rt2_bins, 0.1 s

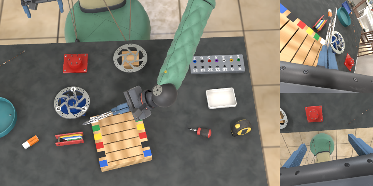R 598 -233 1083, 0 0 -100, 0 -100 0, 110. L 982 -41 939, -15 -81 -57, -83 -21 52, 2. Camera 1709 -45 2391, -47 6 -88, 18 98 -3

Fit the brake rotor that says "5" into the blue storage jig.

0 128 128 128 128 128 128 0 121 123 126 122 141 134 254
